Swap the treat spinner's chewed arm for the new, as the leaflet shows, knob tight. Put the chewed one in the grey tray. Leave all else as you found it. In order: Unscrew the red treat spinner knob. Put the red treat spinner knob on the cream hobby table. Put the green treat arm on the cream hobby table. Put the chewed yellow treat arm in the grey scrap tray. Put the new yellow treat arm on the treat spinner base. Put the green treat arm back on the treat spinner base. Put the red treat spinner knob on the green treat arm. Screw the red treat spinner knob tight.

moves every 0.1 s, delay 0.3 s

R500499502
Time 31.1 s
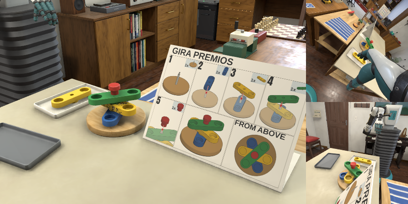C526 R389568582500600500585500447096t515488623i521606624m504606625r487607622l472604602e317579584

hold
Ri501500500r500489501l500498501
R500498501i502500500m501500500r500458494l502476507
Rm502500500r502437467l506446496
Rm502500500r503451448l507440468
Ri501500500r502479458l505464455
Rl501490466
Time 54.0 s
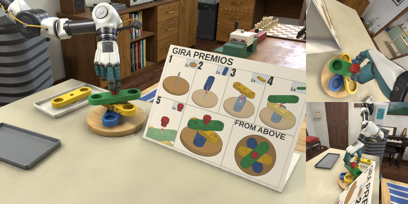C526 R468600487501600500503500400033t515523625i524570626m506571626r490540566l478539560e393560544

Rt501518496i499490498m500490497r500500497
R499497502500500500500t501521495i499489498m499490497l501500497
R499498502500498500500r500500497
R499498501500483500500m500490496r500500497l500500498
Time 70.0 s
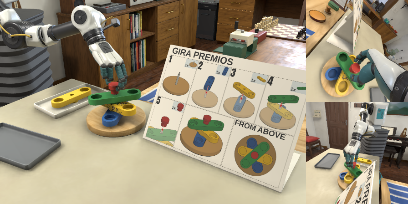C526 R468599487500600501554501416043t515518624i524575625m507576625r490540564l478540558e382570539

R499496502499521500500t500507499i499497500m499497500r500500499l501499500
Rt500504500i500496500m500496500r500500501l500500501
Rm500496500
Rt500498500i500496500m500495500r500500501
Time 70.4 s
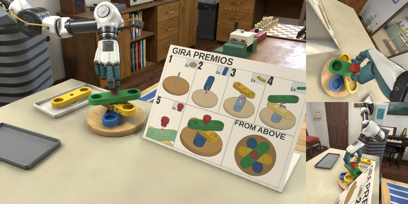C526 R468599487501600500501500400037t515521624i524573625m506573625r490540566l479539559e393560544

Rt500505499i499499500m500498499r500500499l500500499
Rt501513497i499496499m500495498r500500497l501500497
R499499502500492500500t501520495i499492498m499492497
R499498501500474500500t501518496i499491498r500500497l501500497
R499498500500457500500i499490498m500490497r500500497
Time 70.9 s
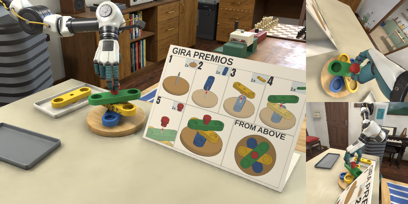C526 R468599487501600500499500400032t515523624i523570625m506570625r490540566l478539559e393559544

R498499500500447500500r500500497l501500498
R499499500500442500500t501518495r500500497l500500498
R499499501500440500500r500500497l500500498
R499499501500440499500
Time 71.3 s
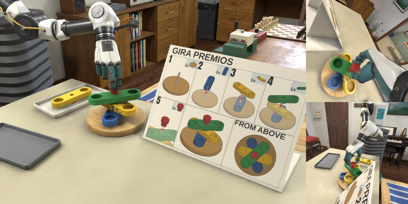C526 R468599487500600500539500408029t516525624i523569625m506570625r490540562l479539556e384569540

R499499501500443499500r500501498l500501498
R500499501500446499500
R500498501501450500500
R500498501501455500500t499519495r500501498l500501499
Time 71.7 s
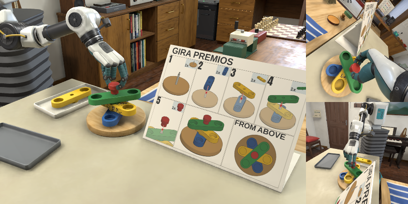C526 R468599487500600500594500466029t516525624i524569625m506569625r490540559l479539554e375570527

R500499501501459500500
R500498501501469499500
R500498502501483499500t499516496i499493498m500493498r499501500l500501499
R500499501500505500500t500507498i500497499m500497499r500501500
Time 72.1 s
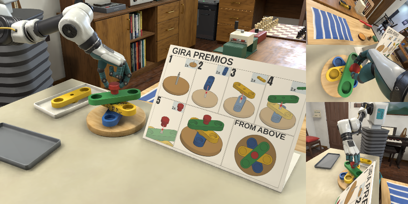C526 R468599487500600499595501531029t516524624i524569625m506569625r490541557l478541552e381558519

R500499501500526500500t500499500i500501500m500501500r500499500l500500501
R499498501500538500500t500498500i500503500m500503500r500499500l500499501
R499499502500545500500t500496500i500505500m500505500
R499499502500549500500t500495500i500506500m500506500r500500503l500500501
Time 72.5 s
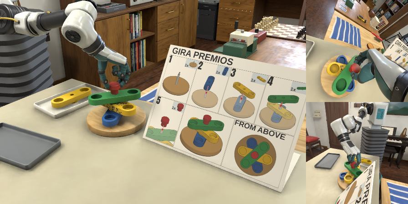C526 R468599487500600499593500537031t516523624i524569625m507569625r490542556l478542551e381558519

R499498502500553499500m500504500r500499504l501497503
R499498502500556499500t500498500i500502500r500499507l501498505
R500498502500558500500
R500498501499560500500r500501503l500500503
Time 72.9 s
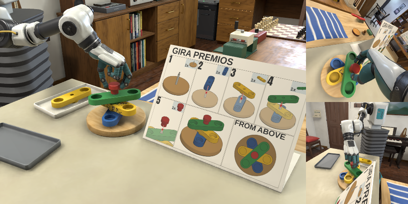C526 R468599487500600500598500482042t516518624i524575625m507575625r490541558l478541552e375570527

R500498501499559501500t499500500r500500502
R500498502499557501500r500500502l501500502
R500497502499549500500t500510500i500491500m500491500
R499497502499532500500t500504500i500499500m500499500
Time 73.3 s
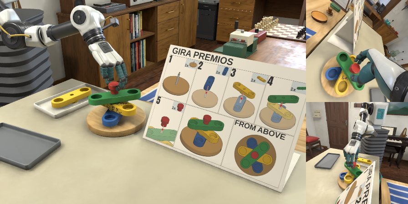C526 R468599487501600501555500416044t516517624i524576625m507576625r490540564l478539558e384569540

R498497501499515501500i500499500m500499500l500500501
Ri500496500
Ri500496500
Ri500495500
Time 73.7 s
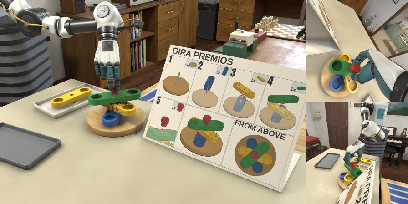C526 R468599487501600500501500400035t515523624i524572625m507573625r490540566l479539559e393559544

Rt500505500i499498500m500498500
Rt501510498i499496499m500495499r500500497l500500498
Rt501509498m500496499l501500497
R499498501500493500500t501509498i499493498m500496499r500500497
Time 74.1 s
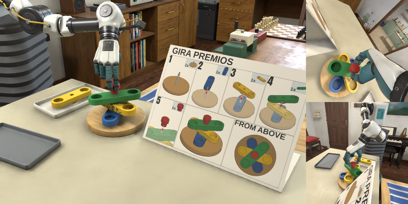C526 R468599487500600500499500400034t515522624i524569626m507572625r490540566l479539560e394559544

R499498501500476500500t501511498i499492498m499495499r500500497l501501497
R499498501500459499500t501513497i499491498m499494498r500500497
R499498501500448499500r500500497l500500498
R499498501500443500500t501514497r500500497l500500498
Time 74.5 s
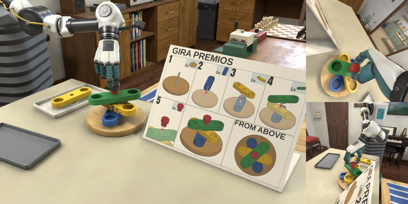C526 R468599487500600500521500402030t515524624i524569625m506570625r490540562l479539556e391562544

R499498501500441500500t501516496i499491498m500494498l500500498
R499498501500440500500t501518495i499490497m500493498r500501498l500501498
R499498501500443500500t501519495i499489497l500501498
R500498501501446500500r499501499
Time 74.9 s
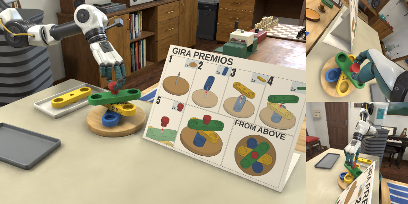C526 R468599487500600500584500446030t515524624i524569625m506569624r491540558l479540553e378571535

R500498501501449499500r499501499l500501499
R500498501501453499500
R500498501501457500500
R500498501501469500500t500520495i499490498r500501499
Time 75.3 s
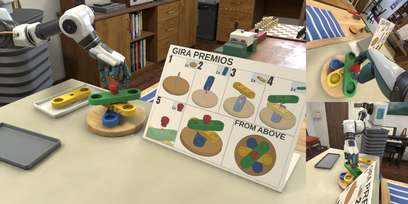C526 R468599487500600499600500508029t515524624i524568625m506569624r490541557l479541552e376565522

R499497502501483500500t499517496i499492499m500495499
R499498502500505500500t500507498i499497499m500498499
R499498501500526500500t500499500i500501500m500501500r500499500
R499498501500539500500t500498500i500503500m500503500
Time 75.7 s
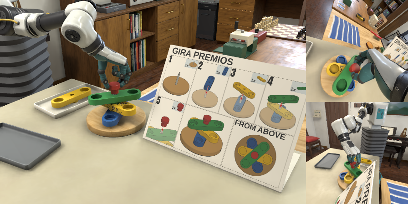C526 R468599487500600500586500551030t516524624i524568625m506569624r490542556l478541551e384554518

R499498502501545500500t501496500i500505500m500505500
R499499502501549500500
R499499502500553500500t500497500i500503500r500500501l500500501
R499499501499555500500i500502500m500501500r500498503l500500503
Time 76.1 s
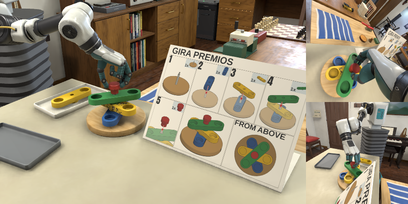C526 R468599487500600500600500499038t516520624i524572625m506573625r490541556l478541551e376565522

R500499501499557500500m500501500r500499505l500499503
R500499501499559501500i500501500m500501501l501498505
R499498502500559501500i500501500r500500503l500499503
R499498502499557501500r500500502l500500503
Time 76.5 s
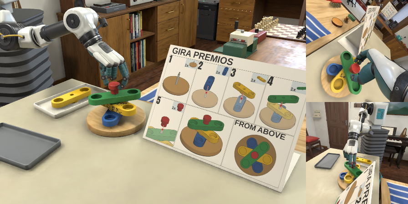C526 R468599487501600501578500437042t516518624i524575625m506575624r490540560l478541554e378571534

R499498501499548501500t499510500i500491500m500495500r500500504l500499503
R499497502499532501500i500490500
R498497501499516501500t500504500i500495500m500495500
Rt501498500i499500500m500495500
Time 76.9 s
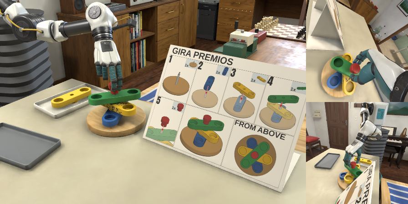C526 R468599487501600501513501401039t515520624i524573625m506574625r490540564l478540558e391562543

R498498501t502507499i499496499m500497499
Rt502516496i499492498m500495498r500501498l501501498
Rt501518496i499491498m500495498r500500497l501501497
R499498502500499500500t501515496i499492498r500500497
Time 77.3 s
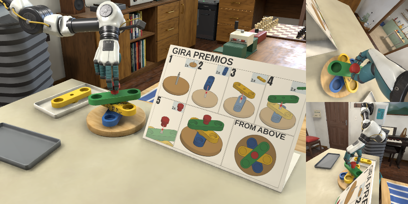C526 R468599487500600500499500400031t515523625i524569625m506570626r490540566l478539559e394559544

R499498501500484500500t501514497r500500497l501500498
R499498501500466500500r500500497l501500498
R499498501500452500500r500500497l500500498
R499498501500446500500t501516496i499491498m500494498r500500497l500500498
R499498501500442500500t501518495i499490497m500493497r500501497l500500498
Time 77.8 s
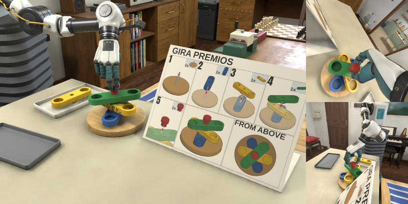C526 R468599487500600500513500401030t515525624i524569625m506570625r490540562l479540556e389564543

R499498501500440500500t501520494i498489497m500492497l500501498
R500498501501441499500r500501498l500501498
R500498501501444499500
R500498501501447499500r499501499l500501499
